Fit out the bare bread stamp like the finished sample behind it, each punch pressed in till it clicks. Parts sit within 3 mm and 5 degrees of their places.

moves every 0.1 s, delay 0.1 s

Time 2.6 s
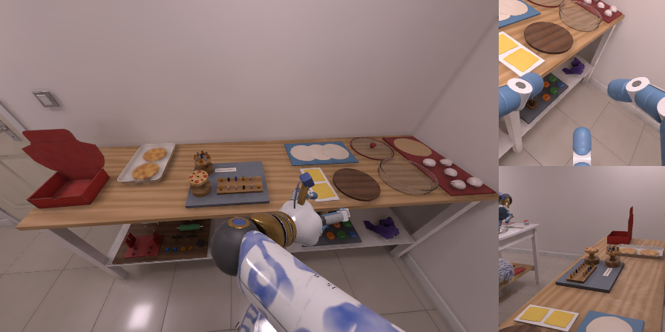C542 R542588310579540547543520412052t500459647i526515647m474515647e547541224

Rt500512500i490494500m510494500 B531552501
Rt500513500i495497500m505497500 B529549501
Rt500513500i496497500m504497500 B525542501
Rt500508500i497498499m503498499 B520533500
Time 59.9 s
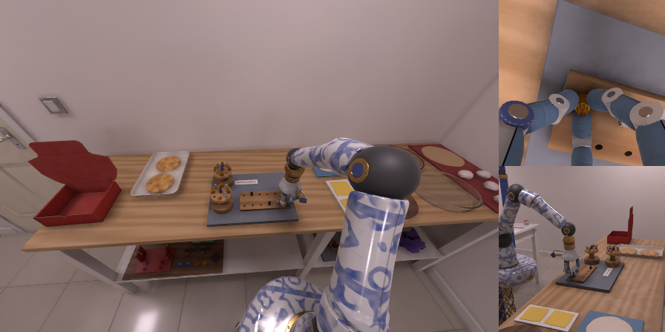C542 R540659371500600501401500516009t500488648i512507647m489507648e552551305

R498485500500501500500i489493494
R491478499500506500500
R480474497500511500500m509495495
R468473496500513500500
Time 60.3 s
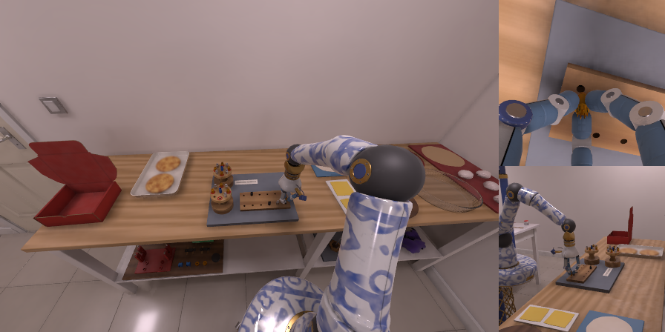C542 R538654371500600501402500520008t500488646i510506647m490506646e551549302

R459474495500513500500
R454476495500513501500t500509495i488493493m511494493
R453478494499514501500t500510495i486492492m512493493
R453480494499514501500t500511495m513493493
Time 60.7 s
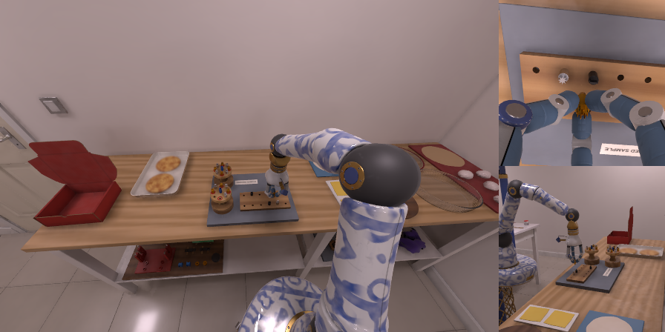C542 R522643369501600501408500538007t500489646i510506647m490506646e543545298

R452482495500514501500
R451483494500513500500
R451484494500513500500m513492492
R451486494500514501500
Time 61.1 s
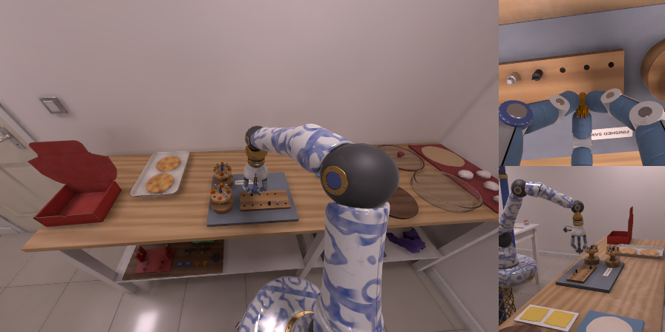C542 R501634367501600501418500557007t500489646i510506647m490506646e535545298

R450488494500514501500
R449492494500513501500
R451497495499513501500
R463504496499514501500
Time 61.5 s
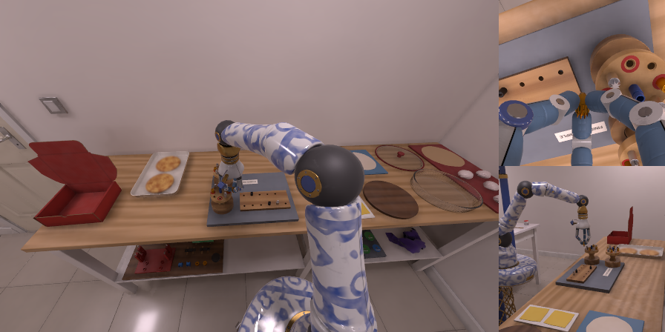C542 R479629365501600501431500572007t500489647i510506647m490506646e525548300

R477510497500513501500
R489508498501508501500
Rt500509495i488493493m511494493
Rt500507496i490494495m509495495
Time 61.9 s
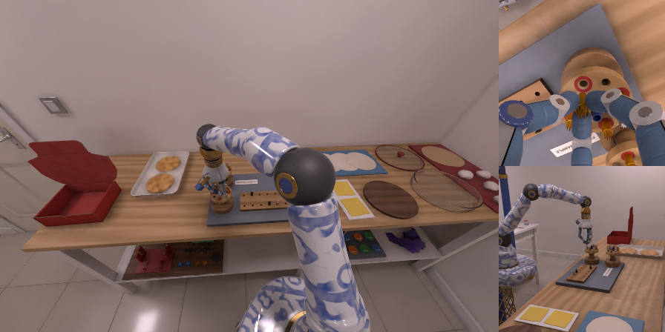C542 R468632363500600501445500583007t500489647i510506647m490506646e519551303

hold
hold
hold
R500507500t500512494i485491491m514492491
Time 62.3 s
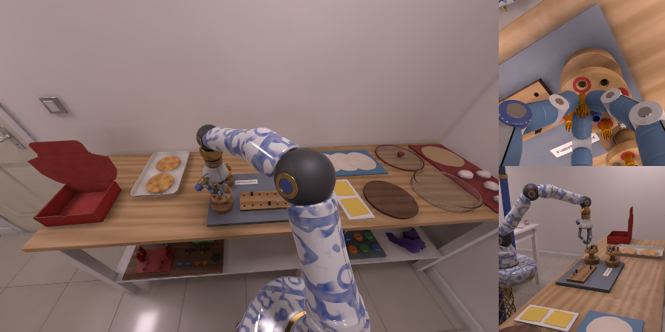C542 R467632363500600501445499583008t500489646i510506647m489506646e519551303

R500514500t500516491i480488486m519489487
R500514500m520489487
R501512499i480488486
R501510500
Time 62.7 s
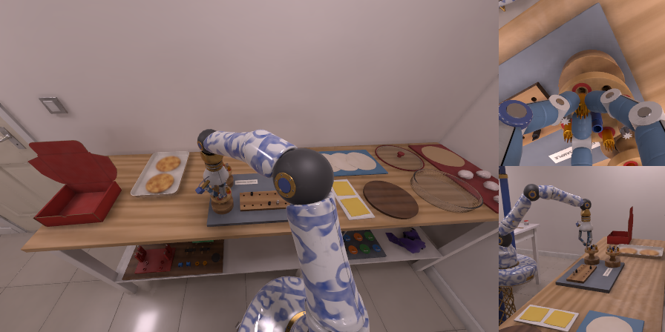C542 R468637363500600501445499583007t500489646i510506646m490506646e519552304

R500510500
R500510500
R500512500t500517491i479487486m521489486
R500514501t500518489i476486482m523487483
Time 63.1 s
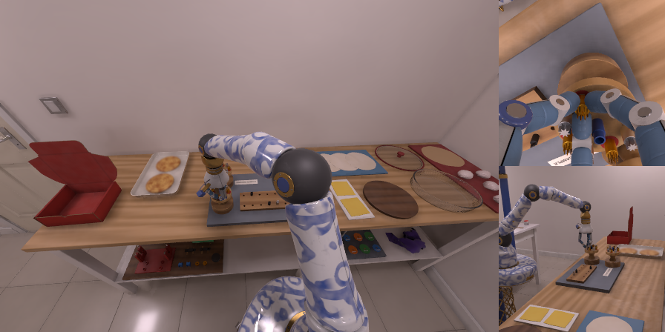C541 R467640364500600502445498583006t500489646i510506646m490506646e518552305

R500516501499500499500t500515492i480488487m519489488
R500516501t500505498i493496497m507496497
Rt500499500i500500501m500501501
R500508502i501501500m499501500
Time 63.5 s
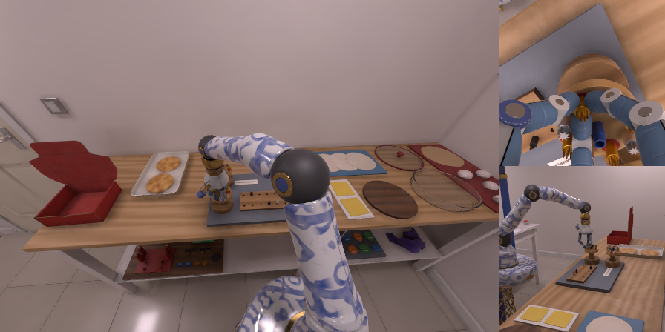C541 R467641364500600502445499583006t500489645i510506646m490506645e518553305

R501501502t500498501i502501501m498501501
R501499501t500497500i502502500m498501500
R500498500t500496500i503502500m497502500
R500497500t500496500i503502500
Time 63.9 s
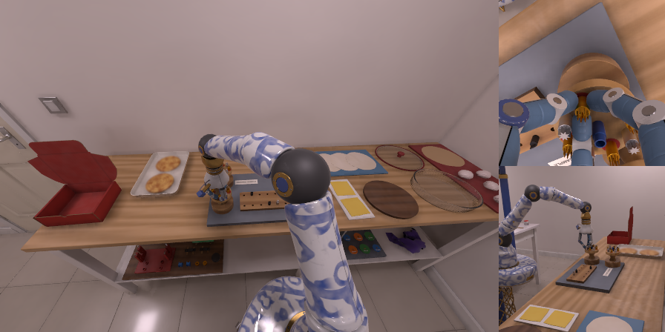C542 R468640363500600501445500583011t500487646i512507646m488507646e518553305

R500497500t500498500m499501500
Rt500499501i502501501m499500501
Rt500499501m499500501
hold
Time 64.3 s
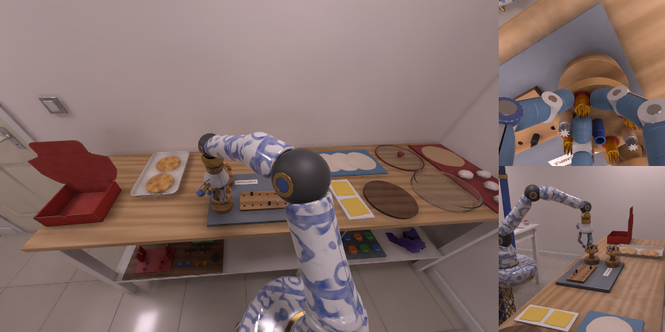C542 R468639363500600501445500583019t500483647i515509647m485509647e518552304

Rt500499500
R500498500
R500488500
R502479500500499500500
R513479501500494500500
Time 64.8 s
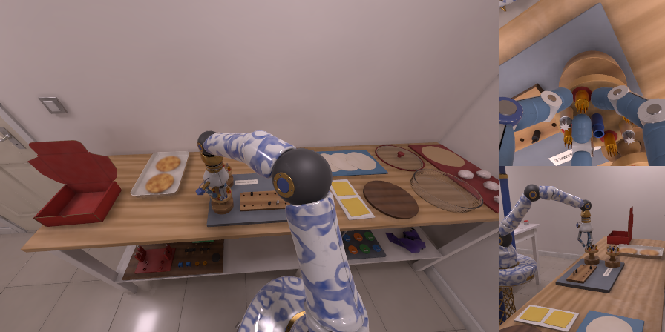C542 R468636363500600501445500583019t500482646i515509647m485509647e519552304

R526487503500489500500
R538497505500487500500
R546505505500486500500
R549510506500486500500e525494496
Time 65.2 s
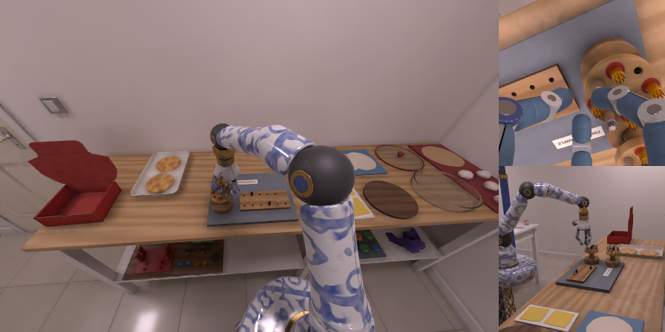C542 R480632365500600501432499573019t500482646i515509647m485509647e525548301

R549513506500487499500e524496498
R548515506500487499500
R548515506500486499500
R548516506500486499500
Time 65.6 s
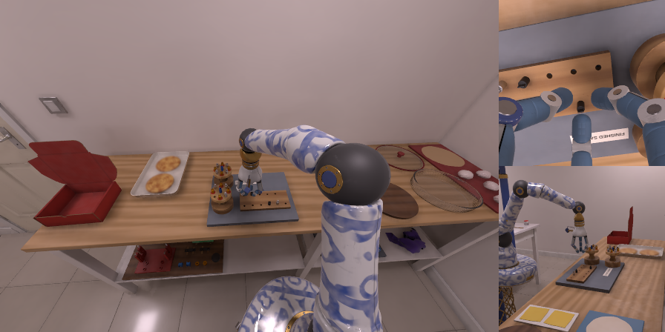C542 R501638367500600501418499558019t500482646i515509647m485509647e535546299

R547518506500487499500
R546519506500487500500
R545519505500486500500
R536518504500486499500
